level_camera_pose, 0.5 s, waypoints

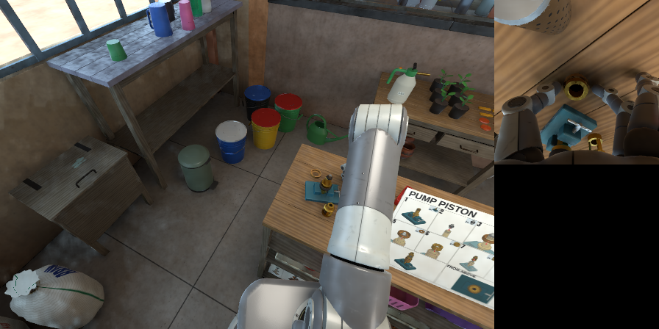R 473 861 602, 0 100 0, 41 0 -91, 56, tips 0 -41 175, 30 109 169, 0 39 177, -30 109 169. Base. Head 4 50. Camera 1724, 0 77 64, 100 0 0
R618715400500600500541500409056t500500500i500500500m500500500r500500500 B500500500 E500500

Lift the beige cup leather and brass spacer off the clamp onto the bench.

R618708400500600501541500409053t500503500i500516488m500498501r500516488 E502499
